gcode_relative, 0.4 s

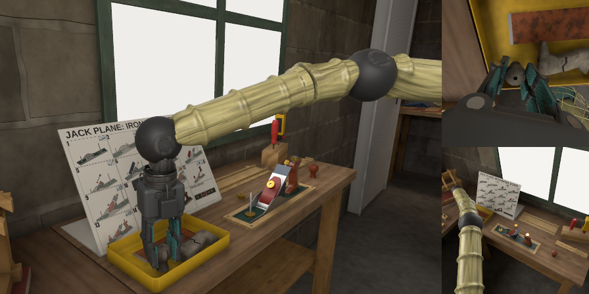R 981 111 54, -1 0 -100, -77 -64 1, 33. Base. Camera 773 658 426, 17 -95 -26, -98 -18 3

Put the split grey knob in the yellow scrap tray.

G91 G1 X-0.4 Y0.2 Z-9.7 A0.0 B0.0 C0.0 S24.0
